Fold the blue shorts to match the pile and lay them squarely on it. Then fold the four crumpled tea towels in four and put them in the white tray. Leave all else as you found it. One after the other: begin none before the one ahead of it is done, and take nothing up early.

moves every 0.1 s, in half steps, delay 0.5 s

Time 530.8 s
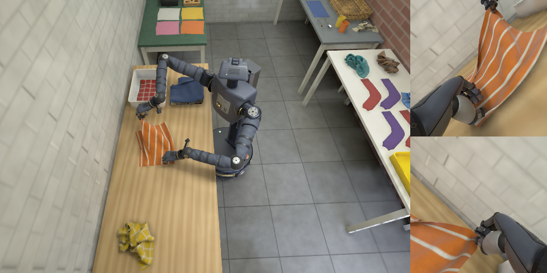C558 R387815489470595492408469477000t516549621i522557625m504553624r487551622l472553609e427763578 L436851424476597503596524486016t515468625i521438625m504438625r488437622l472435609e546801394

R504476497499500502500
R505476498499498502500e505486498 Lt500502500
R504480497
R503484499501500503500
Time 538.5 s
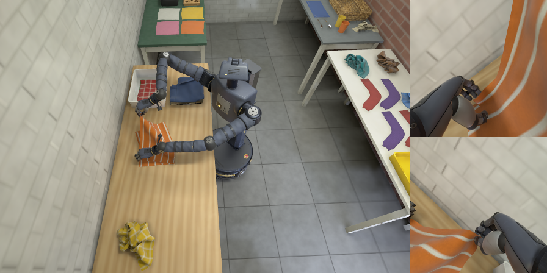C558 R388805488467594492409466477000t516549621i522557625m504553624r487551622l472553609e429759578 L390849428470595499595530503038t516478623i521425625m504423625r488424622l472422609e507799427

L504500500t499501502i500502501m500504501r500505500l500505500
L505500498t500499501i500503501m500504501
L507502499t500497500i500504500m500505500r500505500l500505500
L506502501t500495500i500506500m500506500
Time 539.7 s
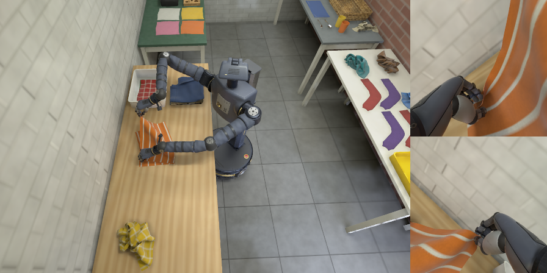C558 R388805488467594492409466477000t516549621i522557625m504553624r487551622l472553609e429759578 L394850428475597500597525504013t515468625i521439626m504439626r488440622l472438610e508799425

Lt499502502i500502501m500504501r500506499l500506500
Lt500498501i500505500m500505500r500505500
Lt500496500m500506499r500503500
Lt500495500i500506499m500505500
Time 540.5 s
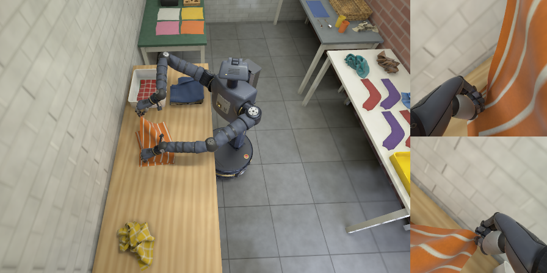C558 R388805488467594492409466477000t516549621i522557625m504553624r487551622l472553609e429759578 L395850428475597500597525504000t515460625i521448626m504450626r488453622l472451610e509798423

Lt504465483i497521490m501510494
hold
Li497521490
Lm503509495
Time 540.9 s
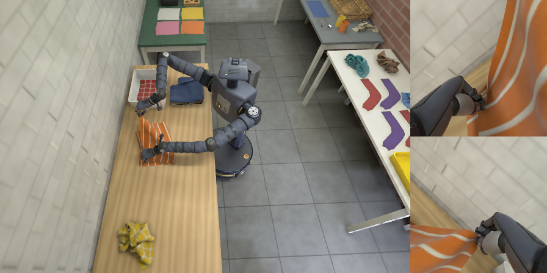C558 R388805488467594492409466477000t516549621i522557625m504553624r487551622l472553609e429759578 L395850428475597500597525504000t515458626i522449626m504452626r488453621l472451610e509798423

hold
hold
hold
hold
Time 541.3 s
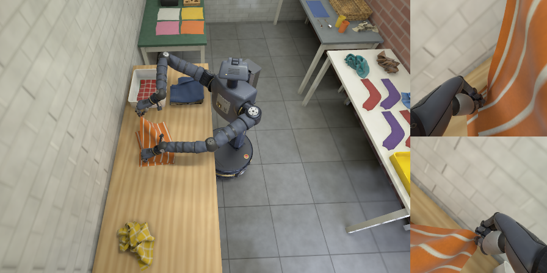C558 R388805488467594492409466477000t516549621i522557625m504553624r487551622l472553609e429759578 L395850428475597500597525504000t513452624i522449626m502453625r488453621l472451610e509798423

hold
hold
hold
hold
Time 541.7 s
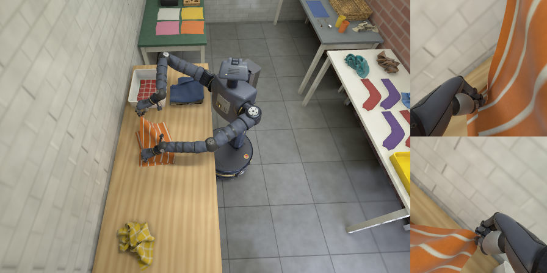C558 R388805488467594492409466477000t516549621i522557625m504553624r487551622l472553609e429759578 L395850428475597500597525504000t514452624i523449626m504452626r488453621l472451610e509798423

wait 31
R499496497 L500498500t505472486i496520491
R498492495 L500494500499498502500t503486493i498507497m500499498r499492502l498494501
R498488490 L498492499498498504500t501513501i499489501m499479503r499480502l497480502
R497486487 L498490499499500506500t501527501i500472501m499468502r499468501l498471500
R497484487 L499492502t501533501i500475500m500474502r500478499l501477499
R496484489 L502494501500500504500i499480499m501489498r501489498l502487498
R496484489 L501494503499500506500i499491497m501495497r501494498l502492499
R496484489 L502494501499500506500m500496498
R497482487 L504494502500500504500t500502500i500498499r500496500
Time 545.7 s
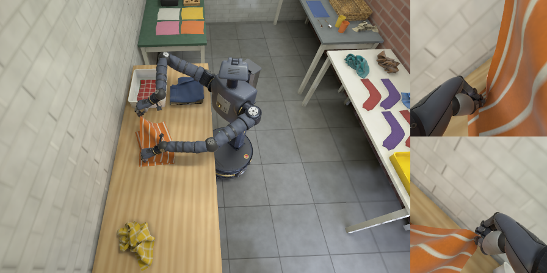C558 R388803486467594492409466477000t516549621i522557625m504553624r487551622l472553609e428758577 L395849428473596499596527504008t514461624i522441628m503435628r487435624l469433612e510797422

R496482489 L504496502500500504500
R496484489 L503496504500500504500
R496484489 L504496504500500504500
R495482488 L504496504500500504500
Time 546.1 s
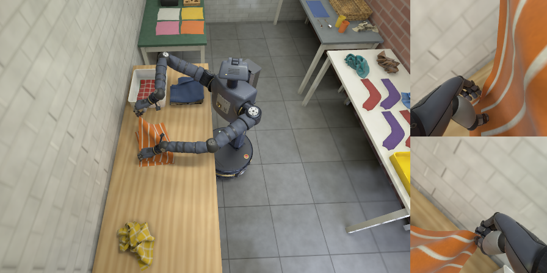C558 R387799483467594492409466477000t516549621i522557625m504553624r487551622l472553609e428756574 L395847429469595498595531504049t515486625i521421625m504421625r487421621l472418610e511797420

R496482489 L505498503500500504500
R497486492 L504498504500500504500
R498492495 L505500503500500504500
R499496497 L504500502
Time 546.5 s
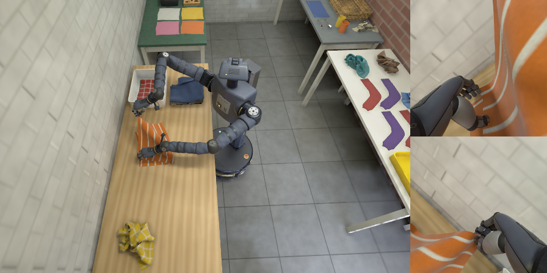C558 R386796481467594492409466477000t516549621i522557625m504553624r487551622l472553609e428755572 L395846429466594498594534504052t515487625i521420625m504420625r487419622l472417610e513797418

hold
R500498500
hold
hold
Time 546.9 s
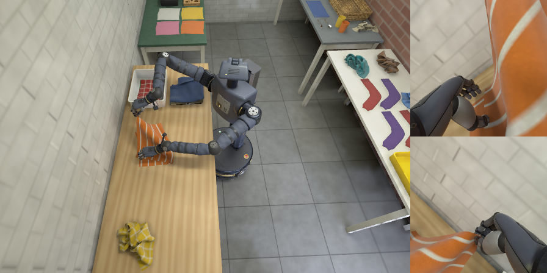C558 R385793479467594492409466477000t516549621i522557625m504553624r487551622l472553609e428754570 L396846430463593498593537504052t515487625i521420625m504420625r487419622l472417610e514798416

hold
hold
hold
hold
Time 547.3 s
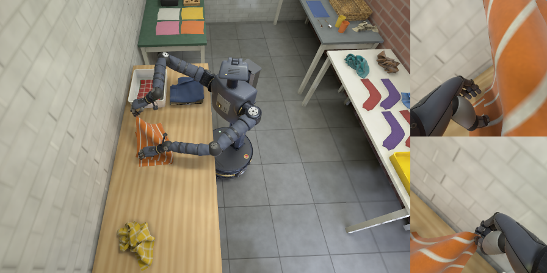C558 R385793479467594492409466477000t516549621i522557625m504553624r487551622l472553609e428754570 L396846430463593498593537504052t515487625i521420625m504420625r487419622l472417610e515798416

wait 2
R501500498 L501500498
R502500496 L502500496 B500500498
R503500495 L503500495500498500500 B500500496
R503500495500498500500 L504500496 B500500494
R501500494e502494496 L505500494 B500500493
R502498492498498499500e503492495 L506498492500498500500 B500500492
R504498487 L506498487 B500500491
R506498483500496500500 L509500482500498500500 B500500489
R506500479 L512500479500496500500 B500500488
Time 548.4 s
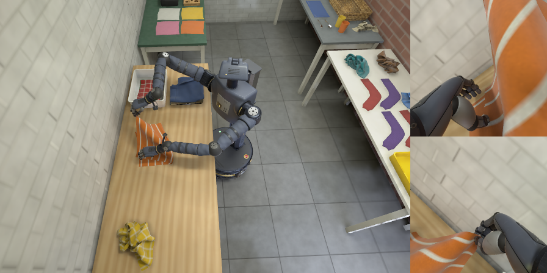C558 R385793479467594492409466477000t516549621i522557625m504553624r487551622l472553609e429754570 L396846430463593498593537504052t515487625i521420625m504420625r487419622l472417610e514798416

R505500476500496500500 L512500479500496500500 B500500486
R506500474500496500500 L514500476500496500500 B500500485
R507500472500494500500 L516500472500494500500 B500500484
R509500469500494500500 L519500471500494500500 B500500484
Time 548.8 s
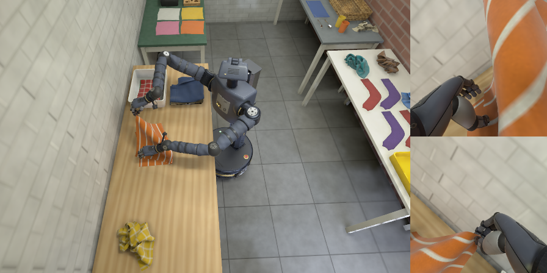C558 R385793481467594492409466478000t516549621i522557625m504553624r487551622l472553609e430752572 L395846432463593499593537502052t515487625i521420625m504420625r487419622l472417610e513798415

R509498464499494502500 L521500468500494500500e521494477 B500500482
R511498461499494502500 L521500463500494500500 B500500481
R511500461500494500500 L521500463500494500500 B500500480
R512502459500492500500e499492470 L521500462500492500500 B500500479
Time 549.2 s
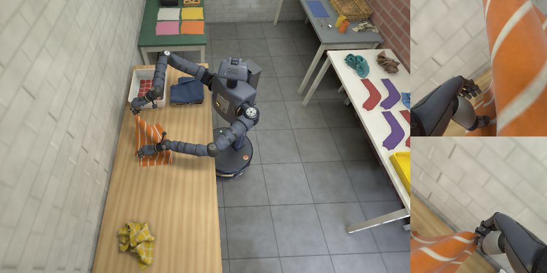C558 R384793483467594493408466479000t516549621i522557625m504553624r487551622l472553609e432752573 L394846434463593499593537502052t515487625i521420625m504420625r487419622l472417610e511799414

R511500456500492500500 L523500458500492500500 B500500478
R512498454500492500500 L527500455501492498500 B500500478
R512498450500492500500 L528500453501492498500 B500500478
R512498450499492502500 L526498453500492500500 B500500477
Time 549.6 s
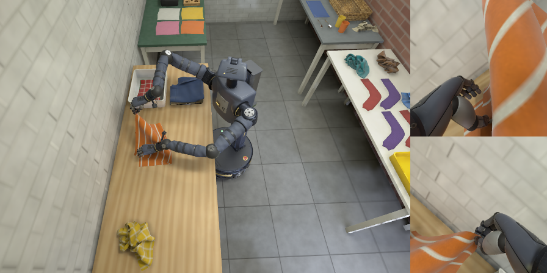C558 R384793484467594493408466480000t516549621i522557625m504553624r487551622l472553609e434751574 L393846435462593499593538501052t515487625i521420625m504420625r487419622l472417610e510799411

R512500450497492501500 L526500453500492500500 B500500476
R512500450498490499500e498494463 L528500453500492500500e529496470 B500500475
R512500448500490500500 L529500452500490500500 B500500475
R514498445500490500500 L529498447500490500500 B500500475
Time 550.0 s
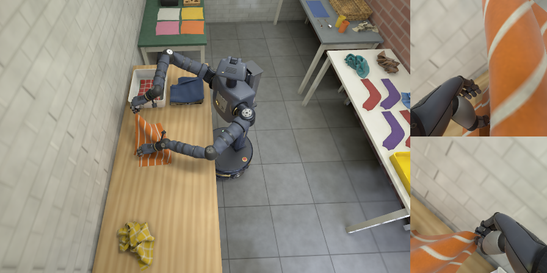C558 R384793486467594493408466480000t516549621i522557625m504553624r487551622l472553609e436750574 L393846436463593500593537501052t515487625i521420625m504420625r487419622l472417610e508799408

R515500443500490500500 L529500445500490500500 B500500475
R514500445500490500500 L529500445500490500500 B500500475
R512500444499490502500e500496460 L530500448500490500500 B500500475
R512498444499490502500 L530500448498492499500 B500500475
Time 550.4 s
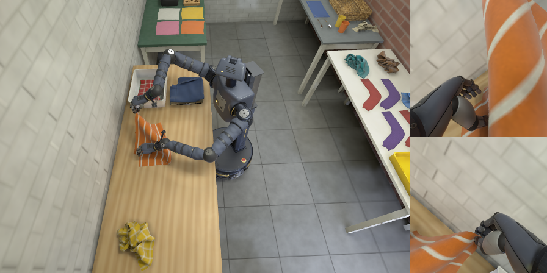C558 R383793487467594493408466481000t516549621i522557625m504553624r487551622l472553609e440749574 L392846437463593500593537500052t515487625i521420625m504420625r487419622l472417610e506799405

R514498445500490500500 L531500446498492499500 B500500475
R514500445500492500500 L529500445500490500500e534494472 B500500475
R512500444500492500500 L529500447500490500500 B500500476
R512500444500490500500 L529500447500490500500 B500500476
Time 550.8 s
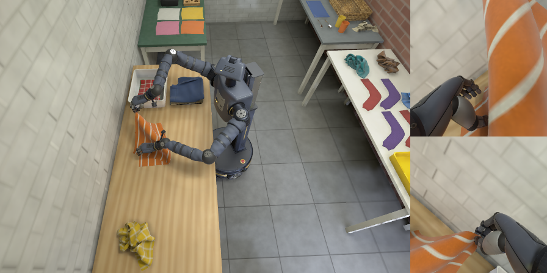C558 R383793487467594493408466481000t516549621i522557625m504553624r487551622l472553609e443750574 L392846438462593500593538500052t515487625i521420625m504420625r487419622l472417610e505800402

R514500445500490500500 L529500447501490498500 B500500477
R513498446499490502500e501500462 L528500449501490498500 B500500477
R511498447497490501500e503498463 L529500452500492500500 B500500478
R512500450498492499500 L529500452500492500500 B500500479
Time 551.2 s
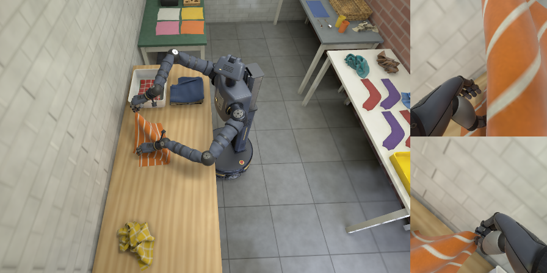C558 R383793488466594494408466481000t516549621i522557625m504553624r487551622l472553609e446750573 L392846438462593500593538499052t515487625i521420625m504420625r487419622l472417610e503800400

R512500450500492500500 L526498453500492500500 B500500480
R512500450500492500500 L525500454500492500500 B500500481
R512500454500492500500 L524500456500492500500e530492479 B500500482
R510500458499492502500 L523500458500492500500e528488480 B500500482
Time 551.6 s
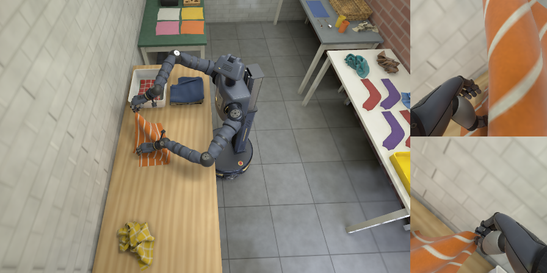C558 R383793487466594493408466481000t516549621i522557625m504553624r487551622l472553609e449750572 L392846438463593500593537499052t515487625i521420625m504420625r487419622l472417610e502800398

R509498460499492502500 L521498462500492500500e527492482 B500500483
R511498461500492500500 L521500463500494500500 B500500485
R510498462500494500500 L520500465500494500500 B500500487
R509500464500494500500 L520502465500494500500 B500500487
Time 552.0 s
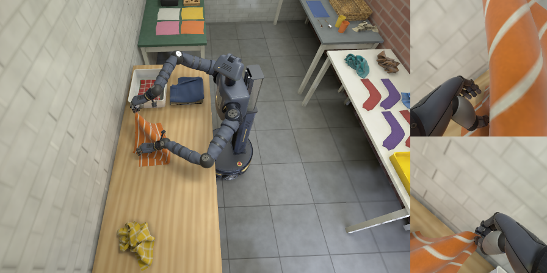C558 R383793486467594493408466481000t516549621i522557625m504553624r487551622l472553609e452752570 L392846437463593500593537500052t515487625i521420625m504420625r487419622l472417610e502799396

R507500468 L517500470500494500500 B500500488
R505500471500496500500 L515498474 B500500490
R506500474500494500500e503498481 L514498476498496499500 B500500492
R507500477e504496484 L512500475500494500500 B500500493
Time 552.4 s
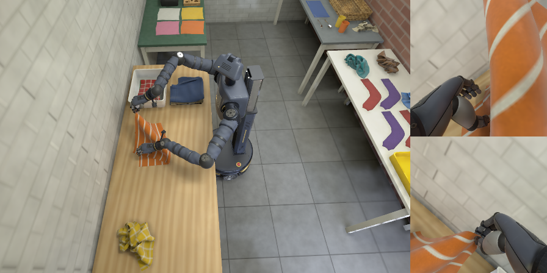C558 R384793486467594493408466480000t516549621i522557625m504553624r487551622l472553609e454753569 L393846436462593500593538500052t515487625i521420625m504420625r487419622l472417610e502798395

R505498480499496502500 L510500480 B500500494
R504500484 L510500485501498498500 B500500495
R502500487500498500500 L508500488
R504500488 L505500489500498500500 B500500498
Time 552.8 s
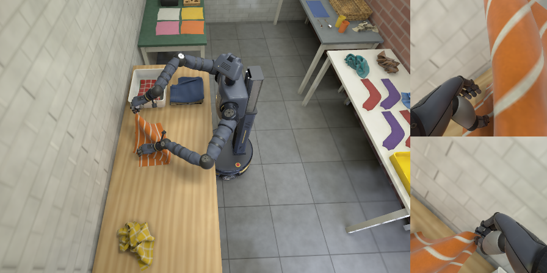C558 R384793484467594493408466479000t516549621i522557625m504553624r487551622l472553609e456753567 L393846435463593499593537501052t515487625i521420625m504420625r487419622l472417610e502797394

R503498490500498500500 L504500491
R504498493 L505500494500498500500
R502498496 L504500496
R501500498
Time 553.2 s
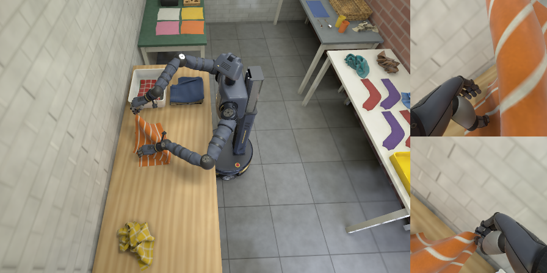C558 R384793483466594493409466479000t516549621i522557625m504553624r487551622l472553609e457754566 L394846434463593500593537502052t515487625i521420625m504420625r487419622l472417610e503797393

R501500498
R501500498 L500500500
hold
hold
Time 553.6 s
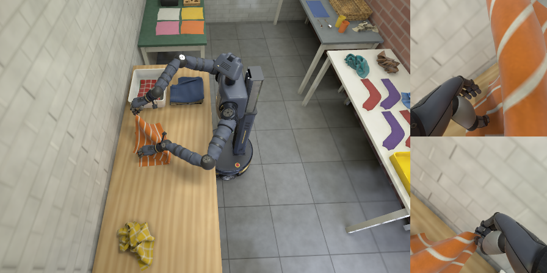C558 R385793482467594492409466478000t516549621i522557625m504553624r487551622l472553609e457754565 L395846433463593499593537503052t515487625i521420625m504420625r487419622l472417610e504797392

hold
hold
R497500501 L496494498500502496500t500503500i500497500m500497500r500497500l501498500
R496498500e496512500 L493490496500504491500
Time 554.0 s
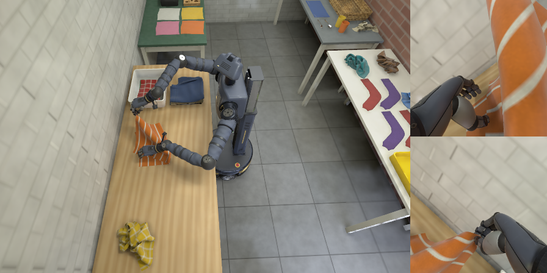C558 R385793481467594492409466478000t516549621i522557625m504553624r487551622l472553609e457754565 L395846432463593499593537503052t515487625i521420625m504420625r487419622l472417610e504797392

R491498500e494518499 L487484496500508487500
R488500501e495518497 L485480495497510483500
R488498501e494516495 L481478493498510481500
R489498499e496516496 L482482496498510481500
R489498499e496516496 L479484496498510481500
R491500500e496516496 L479488498498510481500
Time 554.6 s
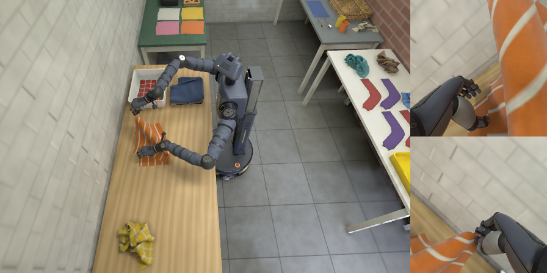C558 R384793481467594492409466478000t516549621i522557625m504553624r487551622l472553609e456756564 L394845431469595500595531500057t515489625i521417625m504417625r487417622l473415610e502794393

R490500502e496514498 L478490500498510481500
R491498500499498502500e495514497 L478496500498510481500
R491498500498498504500e494516499 L477496502497512483500
R491500500498498504500e496514503 L476498504495512482500
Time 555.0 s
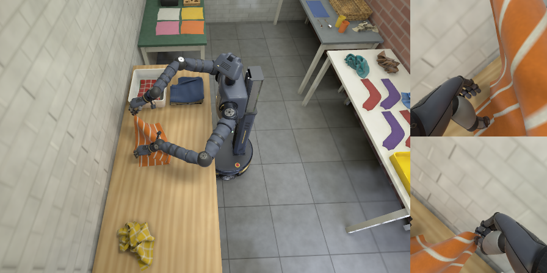C558 R381792481467594492409466478000t516549621i522557625m504553624r487551622l472553609e455759563 L391841430480598501598520493058t515490625i521417625m504417625r487416622l473415610e496789396

R490500502500498504500 L475500505495512482500
R491498500500498504500 L474502507495510484500
R493498501498498504500 L473502509495510484500
R493498501498496504500 L472502511495512484500
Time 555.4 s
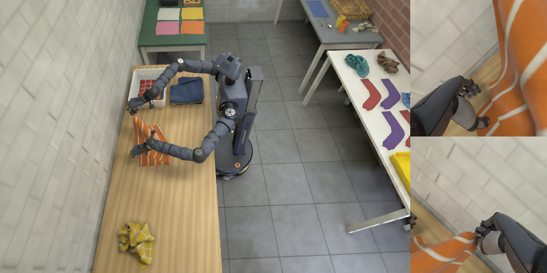C558 R379792481466594492409465477000t516549621i522557625m504553624r487551622l472553609e454763563 L386840430494600501599506485058t515490625i521417625m504417625r487416622l473415610e488787402

R493500501498496504500 L472504511495512482500
R493500501498498504500 L471506513495510484500
R495500502498498504500 L477506511496508487500
R496498500 L485504508496506489500
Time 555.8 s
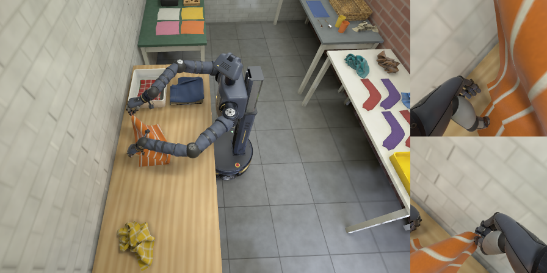C558 R377792481464593491410463476000t516549621i522557625m504553624r487551622l472553609e454764564 L381840431507600497597492477058t515490625i521417625m504417625r487416622l473415610e477787412

hold
L497500501
hold
hold
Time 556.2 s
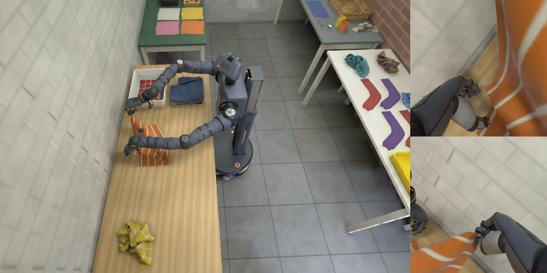C558 R376792481462592489412460475000t516549621i522557625m504553624r487551622l472553609e454765565 L376841434520598494593479469058t515490625i521417625m504417625r487416622l473415610e466787428

hold
hold
R501498503
hold
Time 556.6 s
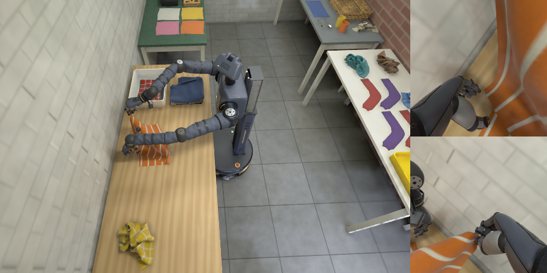C558 R375792481461591489412459474000t516549621i522557625m504553624r487551622l472553609e454765564 L374842434523597492591476468058t515490625i521417625m504417625r487416622l473415610e463787434

hold
hold
hold
R502496501
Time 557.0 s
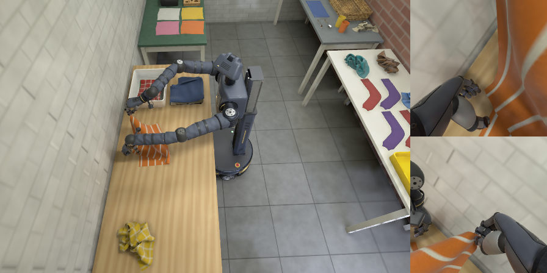C558 R375792481461591489412459474000t516549621i522557625m504553624r487551622l472553609e454765564 L374842434523597492591476468058t515490625i521417625m504417625r487416622l473415610e463787434

R503492499
R504486497
R503484495
R504484493
R505484494
R505482494
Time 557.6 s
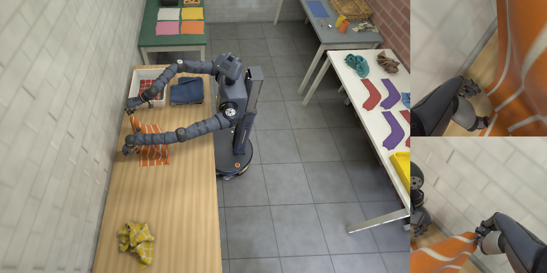C558 R375791481461591489412459474000t516549621i522557625m504553624r487551622l472553609e454764565 L374842434523597492592476468058t515490625i521417625m504417625r487416622l473415610e463787434

R504482496
R504486496
R502490496
R501494498
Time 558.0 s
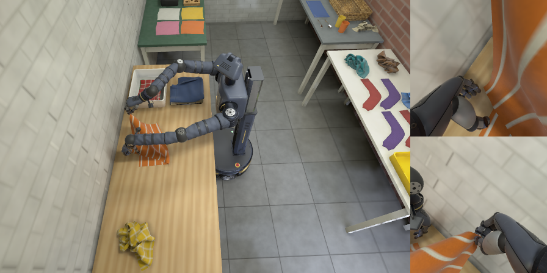C558 R376788480461591489412459475000t516549621i522557625m504553624r487551622l472553609e454763563 L374842434523597492592476468058t515490625i521417625m504417625r487416622l473415610e463787434

hold
hold
hold
hold
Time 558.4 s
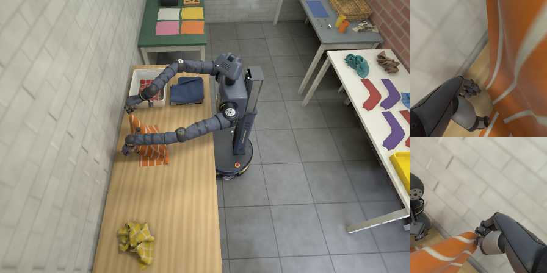C558 R377785479461591489412459474000t516549621i522557625m504553624r487551622l472553609e455762562 L374842434523597492592476468058t515490625i521417625m504417625r487416622l473415610e463787434

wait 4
R502500496500498500500 L504498496 B500500498
R504500491 L507498490 B501500494
R506500487500498500500 L509500487500498500500 B501500489
R507500486500498500500 L511500487 B502500484
R509500482500496500500 L514500480500496500500 B502500481
